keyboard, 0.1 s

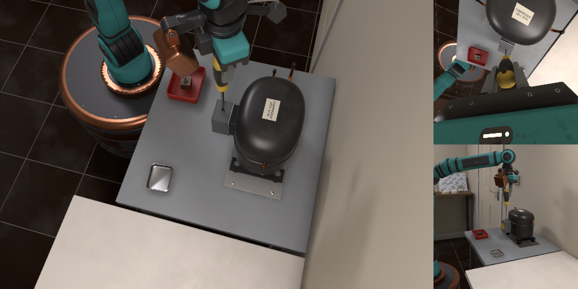R -2 554 372, -1 100 -1, 36 -1 -93, 31. Camera 864, -2 93 37, 100 3 0

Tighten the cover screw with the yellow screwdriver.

> e11 x10
